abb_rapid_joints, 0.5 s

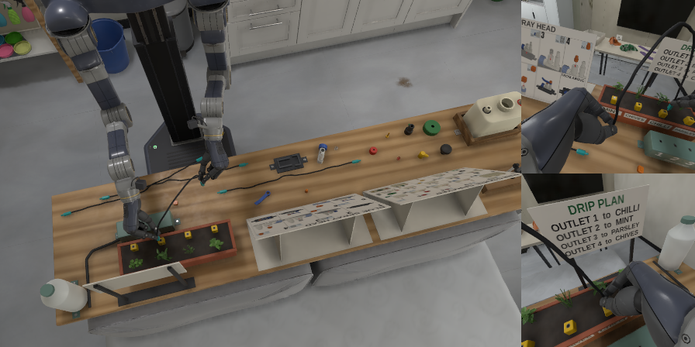R joints -10 30 4 81 -5 -59 61, 666 -114 970, 41 52 -75, 77 -64 -2, 0, tips 15 41 125, 16 55 127, 6 46 62, -10 43 56, -22 42 51. L joints -10 8 -3 112 0 -64 59, 524 70 992, 35 -61 -71, -87 -50 0, 0, tips 15 -38 125, 16 -53 126, 6 -45 63, -10 -43 56, -22 -42 51. Torso joints 641. Base. Camera 1086 117 2206, -40 11 -91, 24 97 1
T_ROB_R: MoveAbsJ [-10.3,30.4,4.4,80.8,-5.5,-58.8,60.5], vmax, fine, tool0;
T_ROB_R: g_MoveTo 0.0;
T_ROB_R: Set_thumb [14.5,40.8,125.1];
T_ROB_R: Set_index [15.9,55.3,126.6];
T_ROB_R: Set_middle [6.3,45.6,62.4];
T_ROB_R: Set_ring [-10.1,42.9,55.7];
T_ROB_R: Set_little [-22.3,42.1,50.8];
T_ROB_L: MoveAbsJ [-10.2,7.8,-2.9,112.1,0.4,-64.1,58.9], vmax, fine, tool0;
T_ROB_L: g_MoveTo 0.0;
T_ROB_L: Set_thumb [15.3,-37.9,125.4];
T_ROB_L: Set_index [16.3,-53.3,126.0];
T_ROB_L: Set_middle [6.0,-44.8,63.0];
T_ROB_L: Set_ring [-10.0,-42.6,56.2];
T_ROB_L: Set_little [-21.8,-41.7,51.2];
Set_torso [641.0];
Set_base [0.0,0.0,0.0];

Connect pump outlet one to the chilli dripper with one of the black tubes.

T_ROB_R: MoveAbsJ [-9.5,28.6,6.4,81.2,0.9,-56.0,60.7], vmax, fine, tool0;
T_ROB_R: Set_thumb [15.7,51.4,121.8];
T_ROB_R: Set_index [17.6,41.9,122.7];
T_ROB_R: Set_middle [6.3,45.7,62.3];
T_ROB_R: Set_ring [-10.1,43.0,55.4];
T_ROB_R: Set_little [-21.9,42.1,50.8];
T_ROB_L: Set_thumb [15.2,-50.7,121.4];
T_ROB_L: Set_index [18.1,-41.0,122.2];
T_ROB_L: Set_middle [6.0,-44.6,63.6];
T_ROB_L: Set_ring [-10.5,-42.1,56.6];
T_ROB_L: Set_little [-21.4,-41.7,51.2];
